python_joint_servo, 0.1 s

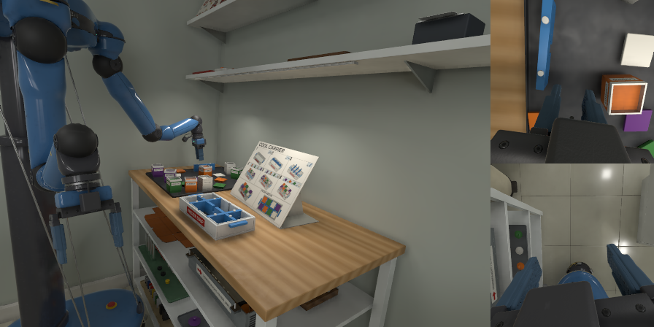R joints 50 -6 128 0 -104 0, 309 -488 926, 20 -24 -95, -76 -65 0, 94. L joints 52 31 75 4 -98 -26, 438 651 902, 13 6 -99, 43 -90 0, 32. Torso joints 700. Base. Camera 563 -1026 1232, 9 97 -20, 99 -8 6
right.servo_j([0.871, -0.105, 2.241, -0.002, -1.822, -0.003])
right.gripper.move(0.094)
left.servo_j([0.910, 0.541, 1.307, 0.070, -1.718, -0.454])
left.gripper.move(0.032)
torso.move(0.700)
base.move(0.000, 0.000, 0.000)

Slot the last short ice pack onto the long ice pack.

left.servo_j([0.954, 0.638, 1.116, 0.067, -1.623, -0.493])
